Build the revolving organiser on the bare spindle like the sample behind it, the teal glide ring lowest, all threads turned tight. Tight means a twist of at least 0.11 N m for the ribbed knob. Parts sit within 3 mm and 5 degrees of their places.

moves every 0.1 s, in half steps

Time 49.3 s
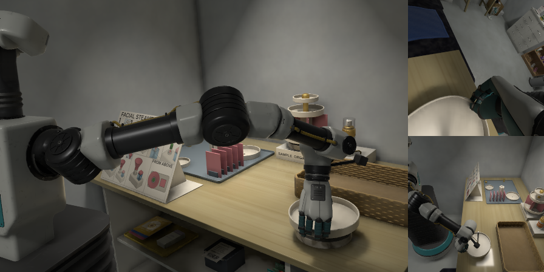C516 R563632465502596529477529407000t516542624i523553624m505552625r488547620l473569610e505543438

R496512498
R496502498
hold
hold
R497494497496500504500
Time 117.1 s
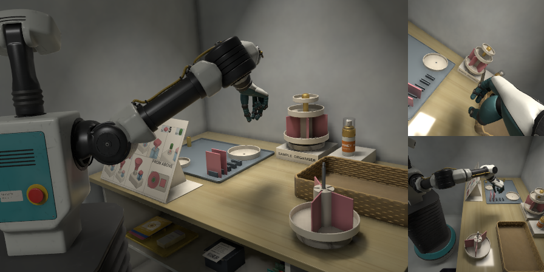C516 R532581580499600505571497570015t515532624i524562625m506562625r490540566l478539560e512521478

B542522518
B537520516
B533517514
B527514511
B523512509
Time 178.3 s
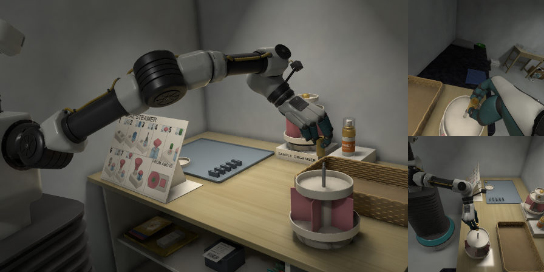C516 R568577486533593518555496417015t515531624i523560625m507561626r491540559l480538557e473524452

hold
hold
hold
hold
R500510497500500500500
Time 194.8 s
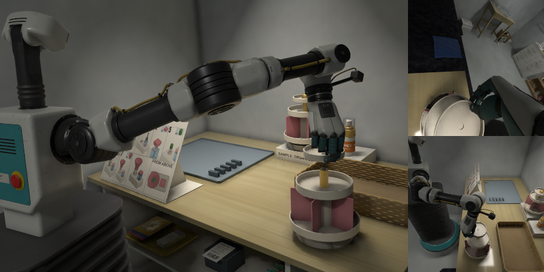C516 R570584474499598521506521402000t515540624i523553625m506552625r491540559l480537558e501530447

hold
hold
hold
hold
hold
R496514498501500499500
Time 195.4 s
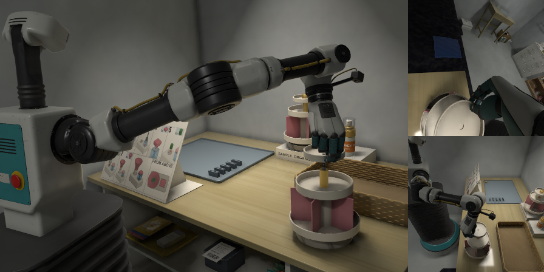C516 R571584474499598521506521402000t515540624i523553625m506552625r491540559l480537558e501531447

R496530496502500496500
R496536496
R496526498
R494520500
R494518500
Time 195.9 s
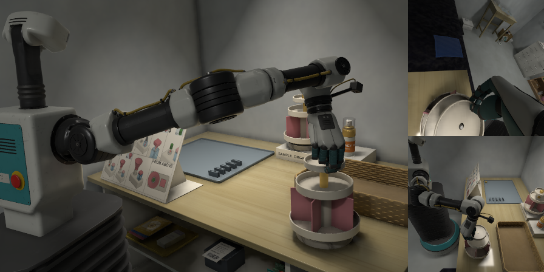C516 R571591474500598522507522403000t515540624i523553625m506552625r491540559l480537558e502535444

R496512498
hold
hold
hold
Rt501511496i499495498m500494497l500499501
Rt500504499i500498499m500498499l500500501
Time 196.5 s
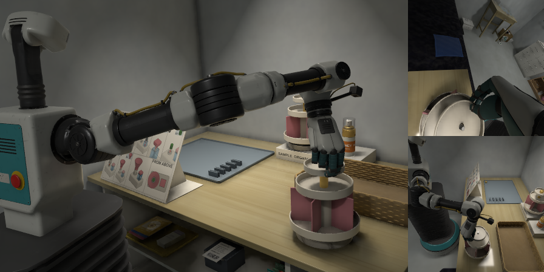C516 R571593473500598522507522403000t515540624i523553625m506552625r491540559l480537558e502536444

R497494500t500499500i500501500m500501500l500501500
Rt500497500i500504500m500503500l500501499
Rt500495500i500505500m500505500
Rt500484499i500516500m500519500r500500502l500500501
Rt500482500i500517500m500519500
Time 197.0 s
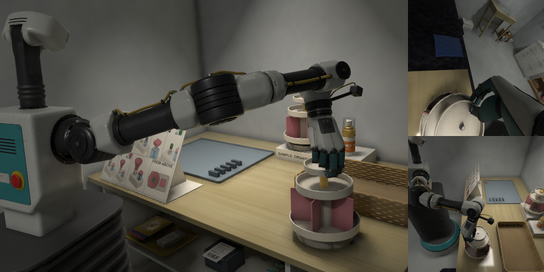C516 R571593474500598522507522403012t515533625i524560625m506560626r491540559l479538557e502536444

Ri500514500r499501504l500501501
Rr500500504l500501501
Rt500498500r500501503
Rr500500502
Rr500500502
hold
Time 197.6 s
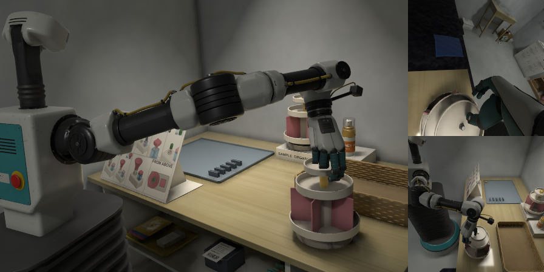C516 R571593474500598522507522403040t515519625i524574625m506574625r490540566l479539559e502536444

hold
R494490500
R494462500
R491436503501500501500
R474436519503506506500
R454458538503514511500
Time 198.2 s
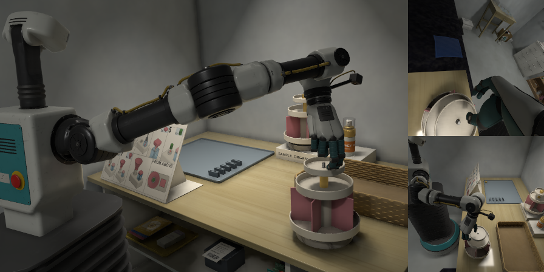C516 R569584475499597523505523403040t515519625i524574625m506574625r490540566l479539559e501531446

R435478556501520516500
R425492566502524520500
R419508566505526523500
R419528557508524523500
R427554545512524524500
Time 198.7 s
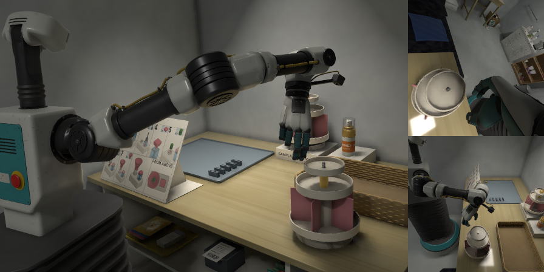C516 R552584490489596526483524404040t515519625i524574625m506574625r490540566l479539559e501527452

R440570532515520524500
R463554516511514517500
hold
hold
hold
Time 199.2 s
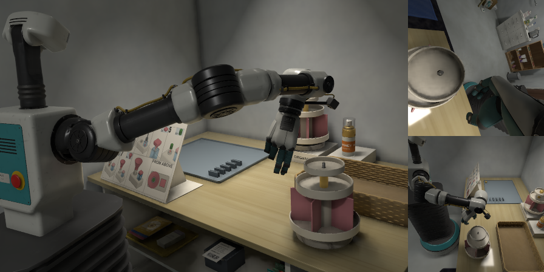C516 R544594495481592534470528409040t515519625i524574625m506574625r490540566l479539559e502533449

hold
B501500502
B503500509
B506501519
R497498503 B510502529
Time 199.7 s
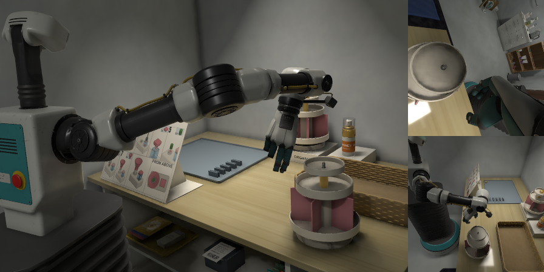C516 R544594497480592534472528408040t515519625i524574625m506574625r490540566l479539559e504533454

B514502538
B517502547
B519503555
B522504562
B524504569
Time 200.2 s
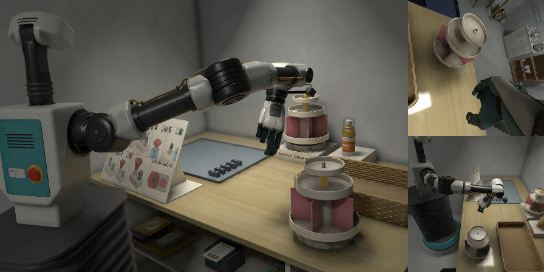C516 R541594537474592529490528404040t515519625i524574625m506574625r490540566l479539559e509533485

B526505575
B527505579
B528505581
B528505582
B529506582
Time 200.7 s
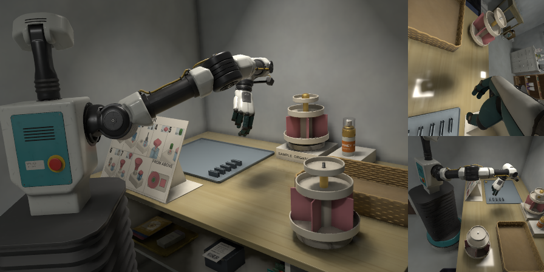C516 R522594595467592521518527405040t515519625i524574625m506574625r490540566l479539559e507533535

B529506582
B528505579
B526505576
B525505572
B522504565
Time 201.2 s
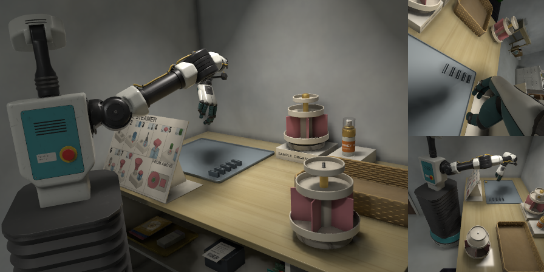C516 R487594644462592510544527414040t515519625i524574625m506574625r490540566l479539559e490533583

B520503559
B518503551
B515502542
B512502534
B508501524
